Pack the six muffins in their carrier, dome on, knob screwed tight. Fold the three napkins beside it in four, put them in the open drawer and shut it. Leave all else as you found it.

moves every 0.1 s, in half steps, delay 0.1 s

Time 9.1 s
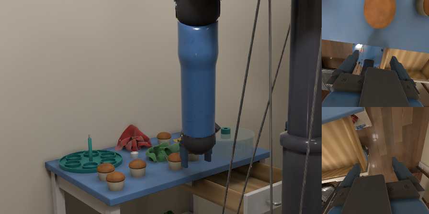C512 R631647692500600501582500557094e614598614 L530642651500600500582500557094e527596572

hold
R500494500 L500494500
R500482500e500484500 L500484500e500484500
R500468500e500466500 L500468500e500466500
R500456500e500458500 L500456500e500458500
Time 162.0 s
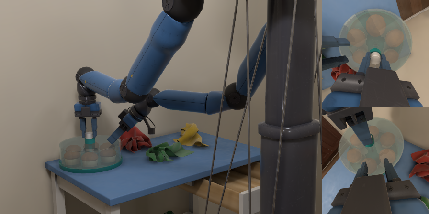C512 R452629694430570513518500598049e567583659 L430626694500600500401500513030e480569631

L501500502500542500500
L501498502500526500500
hold
L501498502500502500500
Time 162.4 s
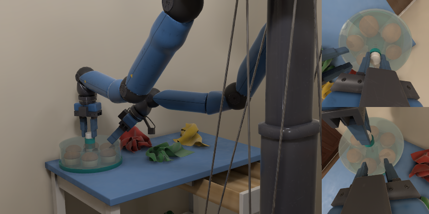C512 R452629694430570513518500598049e567583659 L430626694500600500406500533030e480569631

hold
hold
L501498502500518500500
L501498502500538500500
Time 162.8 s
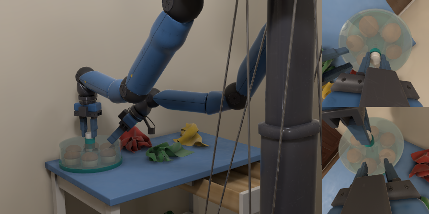C512 R452629694430570513518500598049e567583659 L430626694500600500408500539030e480569631

L501498502500544500500
L501498502500544500500
L501498502500546500500
L501498502500546500500
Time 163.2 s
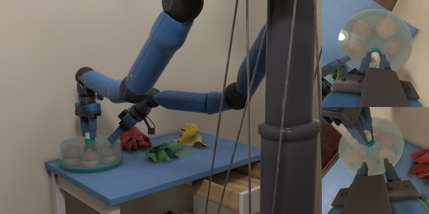C512 R452629694430570513518500598049e567583659 L430626694500600500423500564030e480569631

L501498502500544500500
L501498502500542500500
L501498502500526500500
hold
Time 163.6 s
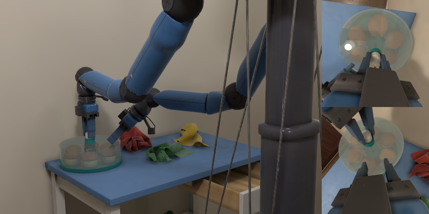C512 R452629694430570513518500598049e567583659 L430626694500600500449500586030e480569632

hold
L501498502500520500500
L501498502500540500500
L501498502500546500500
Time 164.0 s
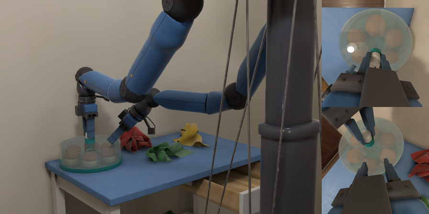C512 R452629694430570513518500598049e567583659 L430626694500600500462500593030e480569632

L501498502500546500500
L500498500500546500500
L500498500500546500500
L500498500500548500500
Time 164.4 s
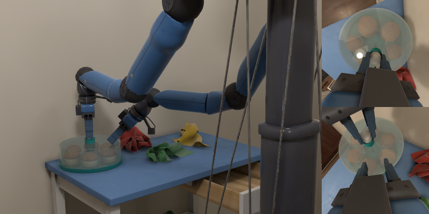C512 R452629694430570513518500598049e567583659 L430626694500600500490500600031e480569632

L500500500500546500500
L500500500500528500500
L500500500500510500500
hold
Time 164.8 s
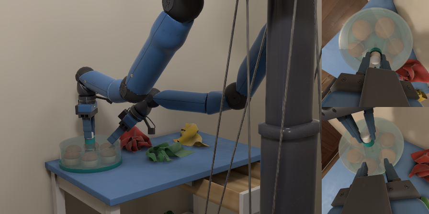C512 R452629694430570513518500598050e567583659 L431626694500600500516500599031e480569632

hold
L500500500500512500500
L500500500500520500500
L500500500500524500500
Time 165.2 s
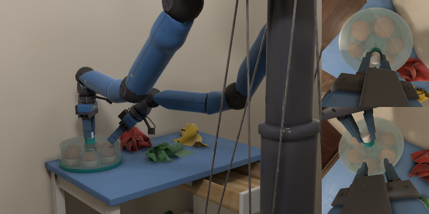C512 R452629694430570513518500598050e567583659 L431626694500600500521500598031e480569632

L500500500500524500500
L498500501500526500500
L498500501500524500500
L500500500500516500500
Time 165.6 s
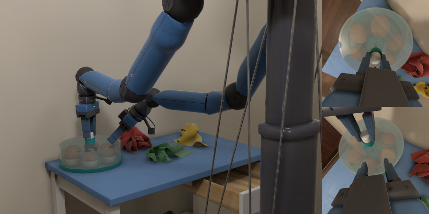C512 R452629694430570513518500598050e567583659 L430626694500600500539500592031e480569632

hold
L500500500
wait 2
L500496500
hold
L500494500
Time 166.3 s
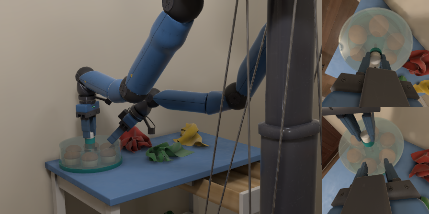C512 R452629694430570513518500598050e567583659 L431626694500600500541500591031e480569632

hold
hold
L500494500500502500515
hold
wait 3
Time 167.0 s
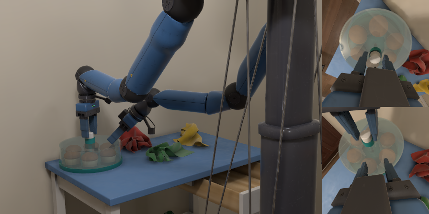C512 R452629694430570513518500598050e567583659 L431625694500600500542500591046e480569632

hold
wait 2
R521492500499500496494 L500482500500500500497
R543478500498498491500 L503460500500500500497
R560468508501492489500 L516448494501502502500
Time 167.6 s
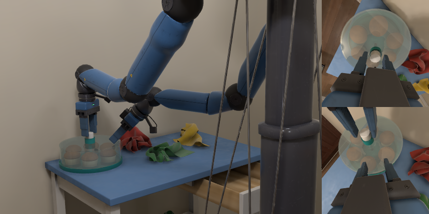C512 R456627694432573512517500598050e571584658 L430621694500600500542500591046e480569632

R578470517501488486500 L532450488501506504500
R586484526500482484500 L552468481502510506500
R589498532500478482500 L565488478504514507500
R590504536501476480500 L571502481502514506500
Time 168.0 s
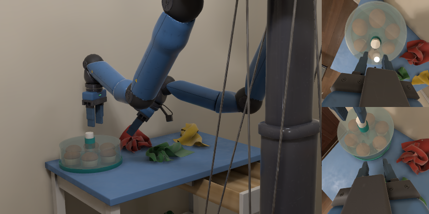C512 R475623699440580504505498600044e579587659 L441613691496600503548500588043e488577626

R588504537501476480500 L572506488501512504500
R588504537501476480500 L574508497503510503500
R588504537501476480500 L575510501501508502500
R588502537500476482500 L575510504500508500500
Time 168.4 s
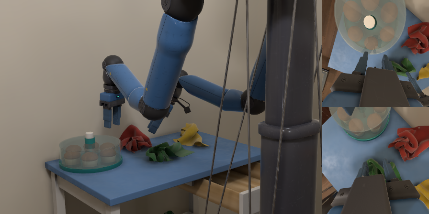C512 R492624706451587497488497599044e583588662 L455615689493600505555500584043e496582621

R589504539501476483500 L575510507500506500500
R591506537503476482500 L575510507500506500500
R588506534501476480500 L575512507500508500500
R574508531504476480500 L573510505501508502500
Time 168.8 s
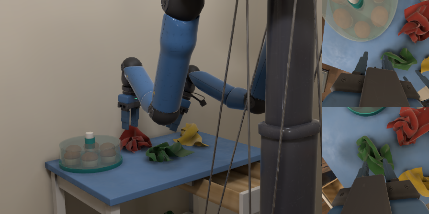C512 R514625715466593489468499595044e587588665 L474617691493600505560500580043e505586617

R559510525508474482500 L573510505501508502500
R552512521511472482500 L575510507500506500500
R551512519511474482500 L575512507500506500500
R551514519511474482500 L572518506502508499500
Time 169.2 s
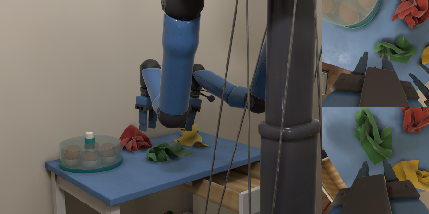C512 R526628720481598491450498586044e588588667 L491620692492599506564500577043e511587615

R550514520511474482500 L568526507500506497500
R547512520510476484500 L556536510496502495500
R541510517507478486500 L542540511493500492500
R530508513506482489500 L529536509496500493500
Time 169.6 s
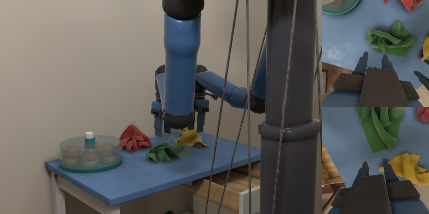C512 R537631725494600496434499575044e589588667 L503627694495600504566500575043e515587615

R522506510506488492500 L521526506498500494500
R511502504 L510514502
L503502500
hold
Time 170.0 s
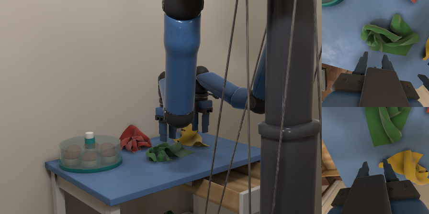C512 R539632726498600498430500571044e589589666 L506631695497600503566500575043e515587616

R500500500
R497502500500500500492 L500500500
R486514493502498499500
R475526487502496499500
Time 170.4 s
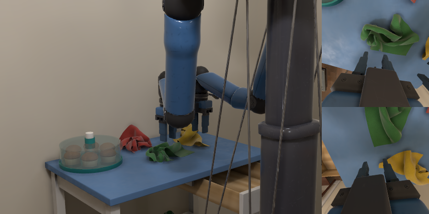C512 R538633726498600499430499571044e589589666 L506631695498600503566500575043e515587615

R463540479500494497500
R455548478503494497500
R463552482503494497500
R477552488
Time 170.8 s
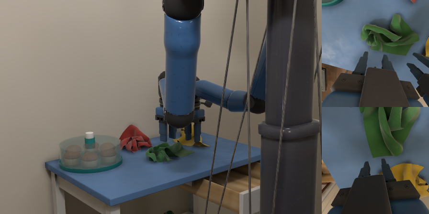C512 R530643721501600500426501568036e586588665 L506631695498600503566500575043e515587615

R489544494
R499532498
R500516500
hold
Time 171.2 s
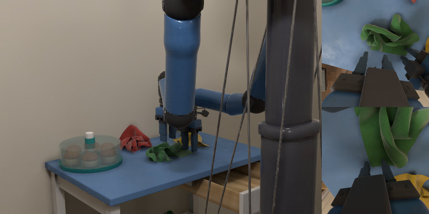C512 R528651721500600500426501568036e585588665 L506631695498600503566500575043e515587615

hold
hold
R502502499
R502506499
R500508500
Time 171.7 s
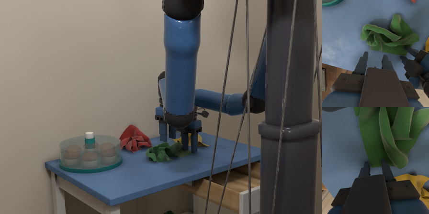C512 R528651720500600500426500568036e585588665 L506631695498600503566500575043e515587615

R500506500
R500506500
hold
R500508500
